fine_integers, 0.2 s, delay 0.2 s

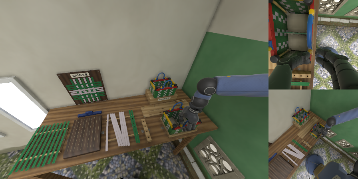R 494 -357 195, -1 -1 -100, -97 -24 1, 18, tips 0 -21 177, 15 20 178, -15 19 178. Base. Camera 140 -5 830, 76 3 -64, 4 -100 0
49367,-35687,19506,24677,-19283,8,1835,0,-2137,17684,1517,1952,17826,-1517,1945,17826,0,0,0

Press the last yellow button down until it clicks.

48406,-36224,19542,24702,-19293,-39,1766,0,-2189,17640,1517,1939,17831,-1517,1931,17831,0,0,5
